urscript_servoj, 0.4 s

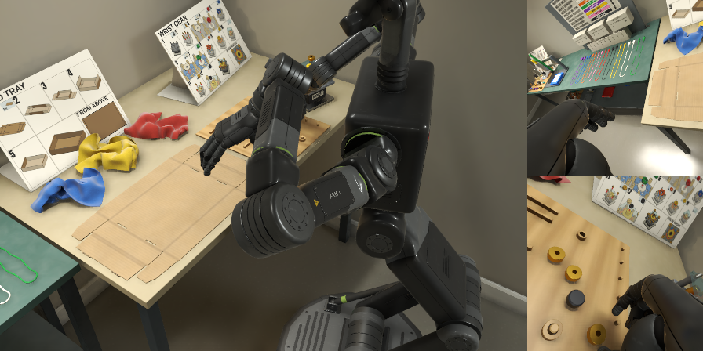R joints 41 98 -75 129 28 -57 96, 314 -459 59, 0 -1 -100, 82 -58 0, 26, tips 14 18 124, 15 75 125, 6 44 74, -10 40 66, -21 39 60. L joints 138 64 -86 140 -78 107 -87, 277 239 387, 0 1 -100, -94 -34 0, 96, tips 15 12 123, 21 -106 124, 4 -106 125, -13 -107 122, -28 -104 102. Torso joints 325. Base. Camera -34 1056 1069, 23 -74 -64, -96 -27 -3
servoj([0.7222, 1.7108, -1.3004, 2.2557, 0.4909, -0.9864, 1.6730]) # right
rq_move(185) # right
set_thumb([0.014, 0.018, 0.124]) # right
set_index([0.015, 0.075, 0.125]) # right
set_middle([0.006, 0.044, 0.074]) # right
set_ring([-0.010, 0.040, 0.066]) # right
set_little([-0.021, 0.039, 0.060]) # right
servoj([2.4151, 1.1100, -1.4989, 2.4505, -1.3581, 1.8686, -1.5145]) # left
rq_move(0) # left
set_thumb([0.015, 0.012, 0.123]) # left
set_index([0.021, -0.106, 0.124]) # left
set_middle([0.004, -0.106, 0.125]) # left
set_ring([-0.013, -0.107, 0.122]) # left
set_little([-0.028, -0.104, 0.102]) # left
set_torso([0.325])
set_base([0.000, 0.000, 0.0000])

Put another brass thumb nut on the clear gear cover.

servoj([0.7027, 1.6809, -1.3228, 2.2304, 0.4425, -0.9768, 1.7059]) # right
rq_move(184) # right
set_index([0.016, 0.075, 0.125]) # right
set_ring([-0.010, 0.040, 0.065]) # right
